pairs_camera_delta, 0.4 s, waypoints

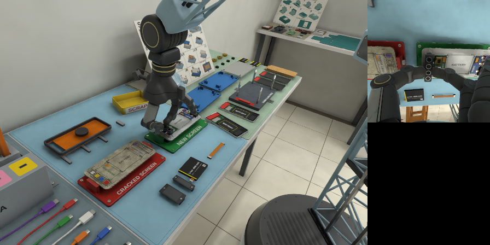R -60 10 740, -6 79 62, 58 -48 66, 9, tips 0 -18 158, 30 120 161, 0 15 161, -30 117 163. Camera 1285, 10 -82 -56

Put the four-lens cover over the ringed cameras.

position x=+0 y=+2 z=+1 rotation rx=-0.3 ry=-0.2 rz=-0.1 grip=-9 thumb thumb_x=+0 thumb_y=+2 thumb_z=-1 index index_x=+0 index_y=+1 index_z=-1 middle middle_x=+0 middle_y=-3 middle_z=-1 ring ring_x=+0 ring_y=+0 ring_z=+0
